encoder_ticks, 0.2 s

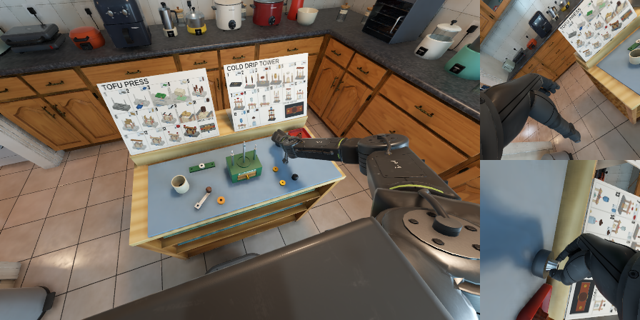R joints 57 51 -99 72 -15 -30 51, 618 -398 833, 45 -61 -65, 80 60 0, 7, tips 14 26 104, 14 52 106, 5 38 53, -8 34 48, -18 35 43. L joints 67 124 -59 121 106 -56 1, 326 488 1186, 0 0 -100, -100 0 0, 81, tips 13 10 103, 18 -89 104, 3 -89 105, -11 -90 102, -24 -88 86. Torso joints 805. Base. Head -17 54. Camera 122 -21 1465, 55 -17 -81, -29 -96 0
2697,2624,926,2862,1874,1709,2633,7,14,26,104,14,52,106,5,38,53,-8,34,48,-18,35,43,2806,3463,1381,3428,3260,1410,2061,81,13,10,103,18,-89,104,3,-89,105,-11,-90,102,-24,-88,86,805,0,0,2048,1853,2667

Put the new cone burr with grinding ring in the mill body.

2729,2652,915,2912,1919,1692,2593,0,16,48,95,17,29,96,5,38,53,-8,34,48,-17,34,43,2807,3464,1380,3428,3261,1410,2060,81,13,10,103,18,-89,104,3,-89,105,-11,-90,102,-24,-88,86,805,0,0,2048,1853,2667
